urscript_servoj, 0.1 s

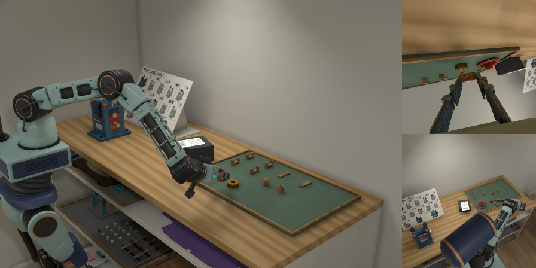R joints 61 68 -11 70 81 77 44, 498 -463 84, 83 35 -44, -39 92 0, 41. Torso joints 419. Base. Camera -518 -1608 830, 59 72 -36, 77 -63 -1
servoj([1.0599, 1.1828, -0.1920, 1.2255, 1.4072, 1.3399, 0.7725])
rq_move(179)
set_torso([0.419])
set_base([0.000, 0.000, 0.0000])

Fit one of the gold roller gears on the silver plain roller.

servoj([1.0594, 1.1809, -0.1920, 1.2285, 1.4080, 1.3392, 0.7710])
rq_move(198)
set_base([-0.001, 0.031, 0.0000])
